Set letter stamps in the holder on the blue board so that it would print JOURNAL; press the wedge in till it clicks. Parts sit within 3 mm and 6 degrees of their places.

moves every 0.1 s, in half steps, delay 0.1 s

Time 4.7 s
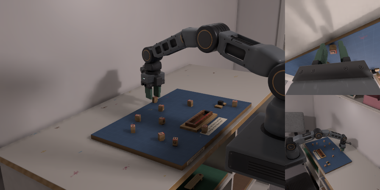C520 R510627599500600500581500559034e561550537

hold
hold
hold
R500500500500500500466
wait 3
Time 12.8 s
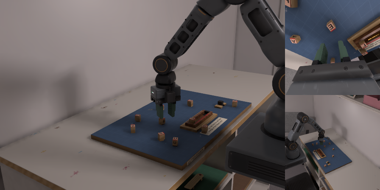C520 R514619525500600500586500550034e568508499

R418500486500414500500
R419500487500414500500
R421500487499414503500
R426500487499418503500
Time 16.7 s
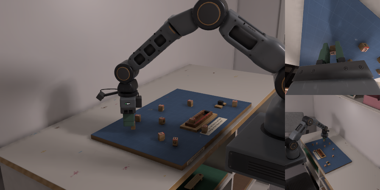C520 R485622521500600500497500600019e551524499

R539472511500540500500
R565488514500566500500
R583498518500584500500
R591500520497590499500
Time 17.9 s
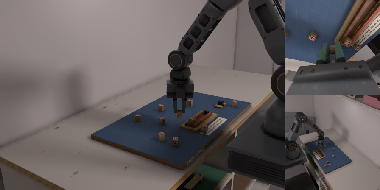C520 R534617532499600500599501488019e580502500

R564508515501564497500
R538514508501538497500
R515516503500518500500
R505514502
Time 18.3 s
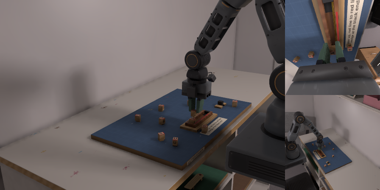C520 R548618535500600500583500444019e585500501

R500508500
hold
R500500500
hold
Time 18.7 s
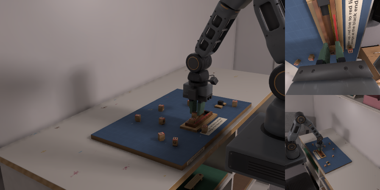C520 R549620535500600500581500442019e584501502

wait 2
R499502498
R498506496
R498510496
R499510498
R498508501
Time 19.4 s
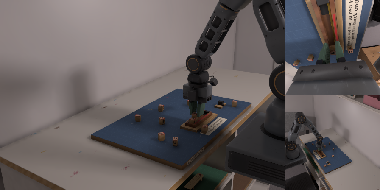C520 R549622534500600500581500442019e583502503

R498508501
R498510501
R500510500
R499508498
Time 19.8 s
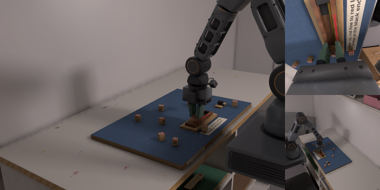C520 R548624534500600500581500442019e582503504

R497506495
R497504495
R498502496
R498502496500500500500
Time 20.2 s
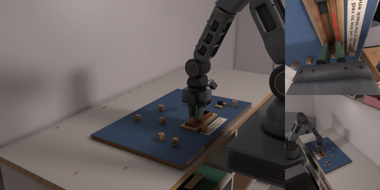C520 R548625534500600500581500442019e581503504

hold
hold
R500500500500500500500
hold
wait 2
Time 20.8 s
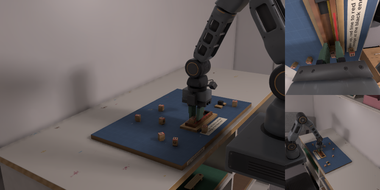C520 R548625534500600501581500442019e581503504

R499500498500500500515
hold
hold
hold
hold
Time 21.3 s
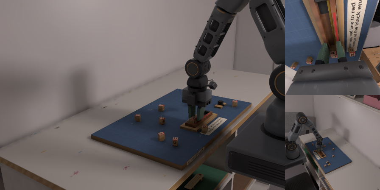C520 R548625534500600501581500442028e581503504

hold
R500498500
R500494500
R499486498
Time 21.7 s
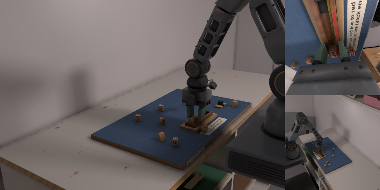C520 R548625533500600501581500442034e581503504

R499476498498498501500
R492472493498492501500
R475478481500480500500
R455488465500466500500
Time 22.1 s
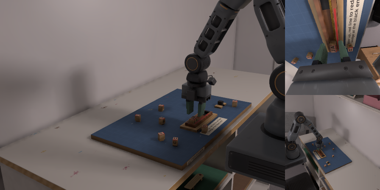C520 R546619531500600500586500448034e584501500

R434496451500450500500
R422498441500438500500
R416500433500432500500
R414500434500432500500
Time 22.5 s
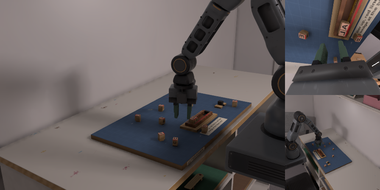C520 R532619521500600500598500483034e579502497

R418502436500434500500
R428504443498442501500
R450506460498460501500
R468508478498476501500
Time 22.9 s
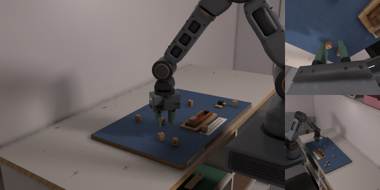C520 R515619508500600500596500528034e570505492

R486512491500490500500
R496512497
R500508500
R501504502
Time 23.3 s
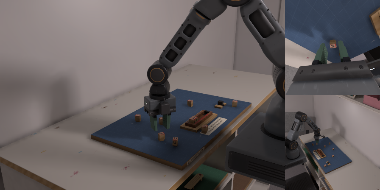C520 R513622506500600500594499535034e566508491

hold
hold
R499508503
R498514505
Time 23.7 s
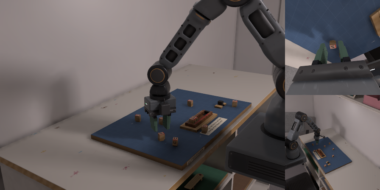C520 R513622507500600500594500535034e565508492

R498520505
R501522502
R500520500
R500514500
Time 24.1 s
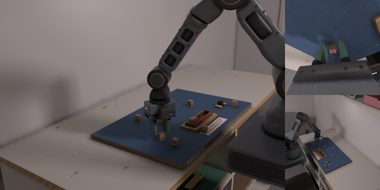C520 R513626507500600500594500534034e563510492

hold
hold
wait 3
R500500500500502500466
hold
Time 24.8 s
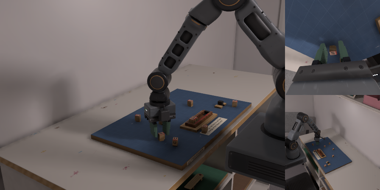C520 R513628507500600500594500534034e562511493

hold
hold
hold
hold
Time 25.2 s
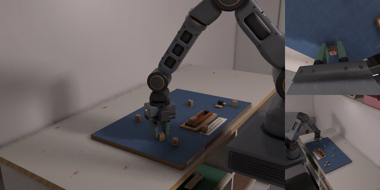C520 R513628507500600500594500534023e562511493

hold
hold
R500496500
R500488500
R500476500
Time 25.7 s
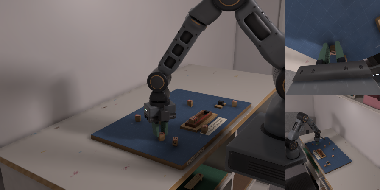C520 R513627507500600500594500534019e562511493

R500464500
R507460505500504500500
R519462515500512500500
R535474529500526500500
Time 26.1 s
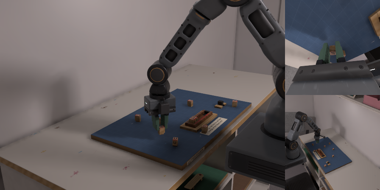C520 R513620508500600500595500533019e567507492

R558488547500542500500
R574498561500554500500
R580500564500556500500
R583500565500558500500
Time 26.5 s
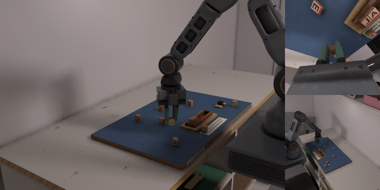C520 R525617517500600500600500504019e575503494

R583500565499560498500
R579502563499558498500
R572504557502552499500
R558508547502542499500
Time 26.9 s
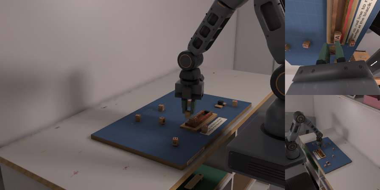C520 R543617531499600499592500461019e584500499

R533516530502526499500
R515518512
R505512504500502500500
R501506502500502500500
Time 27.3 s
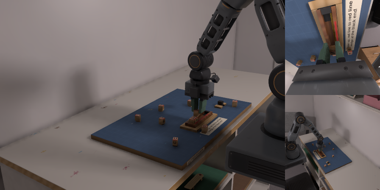C520 R551620538500600500581500442019e586501503

R500504500
hold
R500500500
hold
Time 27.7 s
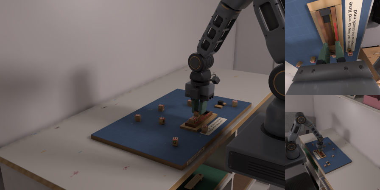C520 R551621538500600500581500441019e585501504

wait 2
R499502498
R498506496500498500500
R498508496
R497508499
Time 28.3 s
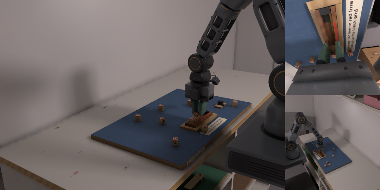C520 R551622537500600500582500442019e584502504

R498510501
R500510500
R500510500
R500510500
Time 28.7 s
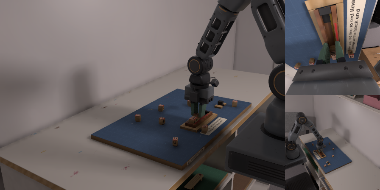C520 R551624537500600500581500442019e583503505

R497508499
R497506495
R497506495
R498504496
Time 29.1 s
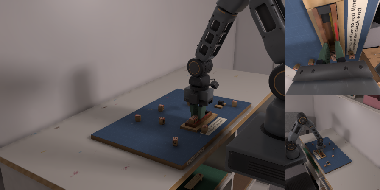C520 R550625537500600500581500442019e582503506

hold
hold
R500500500
hold
hold
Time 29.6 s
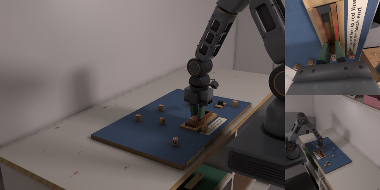C520 R550625537500600500581500442019e582503506

hold
R500500500500500500511
hold
hold
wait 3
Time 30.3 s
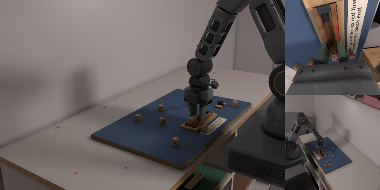C520 R550625537500600500581500442030e582503506

hold
R499496498
R498488496
R499476498
R501470497500494500500
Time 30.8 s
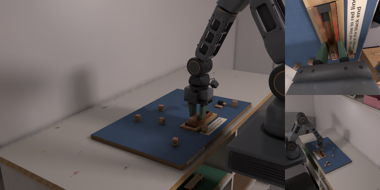C520 R550624536500600500581500442030e584502504

R500476491500476500500
R500484482500456500500
R500492473500436500500
R500498469500420500500
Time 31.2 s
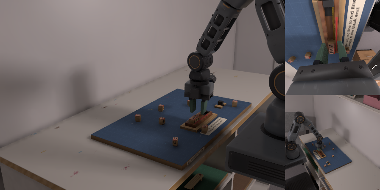C520 R550619534500600500590500457030e586500501

R500500464500410500500
R500500464500408500500
R501500463500408500500
R500500464500408500500
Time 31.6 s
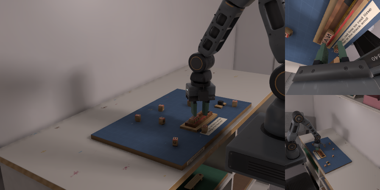C520 R550619526500600500596500529030e587498496

R499500467500412500500
R500502469500420500500
R502506477500440500500
R501508484500462500500
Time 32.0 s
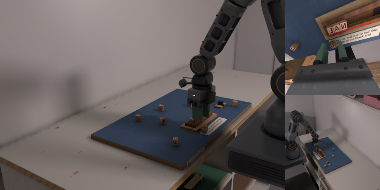C520 R550619519500600500565500576030e588498494

R499512494500482500500
R499512498
R500510500
hold
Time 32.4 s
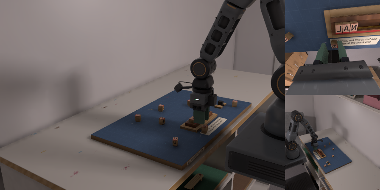C520 R550621517500600500550500587030e586498494

hold
hold
R501504502500502500500
R501508502500504500500
R503510501500504500500
